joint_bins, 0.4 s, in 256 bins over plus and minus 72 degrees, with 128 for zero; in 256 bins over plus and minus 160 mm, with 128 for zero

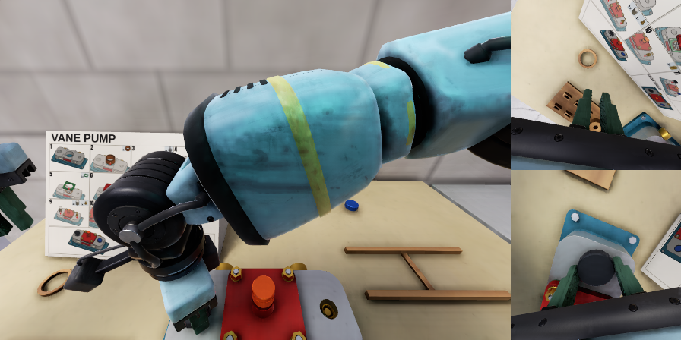R joints 159 -5 -108 100 -56 67 147, 371 95 89, 0 1 -100, 82 57 0, 51. L joints 149 70 -89 109 107 -110 -108, 441 386 186, 1 0 -100, 50 -87 0, 14. Torso joints 303. Base. Camera 235 1 407, 86 0 -51, 0 -100 0

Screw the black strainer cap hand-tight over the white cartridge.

128 128 128 128 128 128 128 152 128 128 128 128 128 128 128 32 128 128 128 128
